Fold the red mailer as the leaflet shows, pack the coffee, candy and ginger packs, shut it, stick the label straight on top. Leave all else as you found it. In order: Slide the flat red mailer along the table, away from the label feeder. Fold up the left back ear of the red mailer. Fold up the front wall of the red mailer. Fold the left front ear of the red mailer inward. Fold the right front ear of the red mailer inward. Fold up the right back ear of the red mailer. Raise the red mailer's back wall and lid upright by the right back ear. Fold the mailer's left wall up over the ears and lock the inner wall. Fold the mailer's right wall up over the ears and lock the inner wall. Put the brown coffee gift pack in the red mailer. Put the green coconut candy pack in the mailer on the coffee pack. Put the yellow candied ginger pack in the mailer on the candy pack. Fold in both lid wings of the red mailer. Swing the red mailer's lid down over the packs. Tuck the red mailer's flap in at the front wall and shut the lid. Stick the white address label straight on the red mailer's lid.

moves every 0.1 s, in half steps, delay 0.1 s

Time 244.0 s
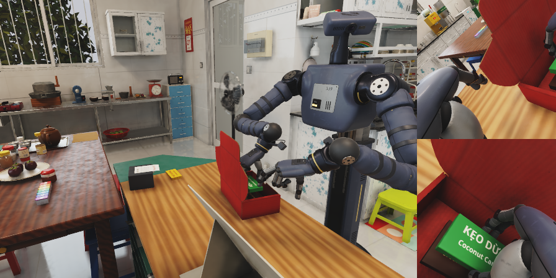C517 R540618488500600500404500470053t515514624i524582625m506582625r490543556l478542551e544576574 L554594431474594520591531474096t515512623i524394624m506393625r490460566l479461560e659588427

R498544501e507508502
R498528501
Rt501511499
R500502500t500505500i500498500m500497500
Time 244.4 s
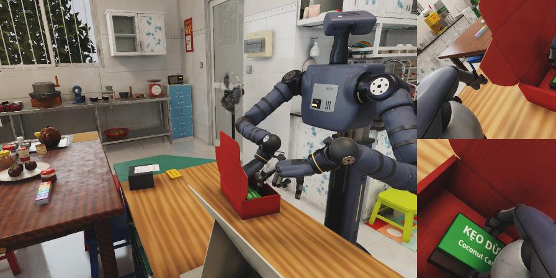C517 R540627487500600500404500470053t515514624i524582625m506582625r490543556l478542551e546578574 L554594431474594520591531474096t515512623i524394624m506393625r490460566l479461560e659587427

Rt500499500i500501500m500501500
R500498500500502500500t500499500i500502500m500502500
Rt500498500i500503500m500503500
R500500500t500498500
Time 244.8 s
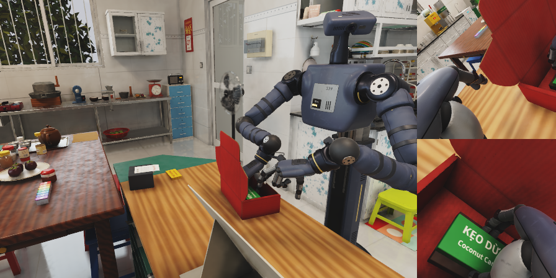C517 R540628487500600500404500471057t515512624i524584625m506583626r490543556l478542551e546578574 L554594431474594520591531474096t515512623i524394624m506393625r490460566l479461560e659588427

Rt500499500i500501500m500501500
Rt500495500i500502500m500503500r500499502l500499502
Rr500498506l500499503
Rr500499505l501497504
Rr500499503l501499505
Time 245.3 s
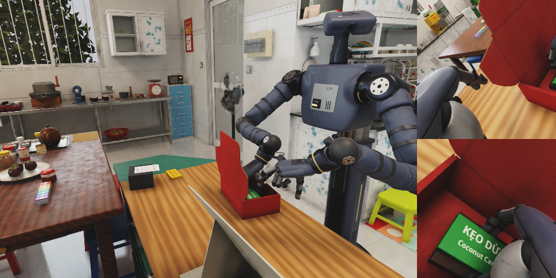C517 R540628487500600500404500471064t515508624i524587625m506587626r490542558l478541553e546578574 L554594431474594520591531474096t515512623i524394624m506393625r490460566l479461560e659588427

Rr500498504l500500503
Rl500500503
hold
Rr500500502
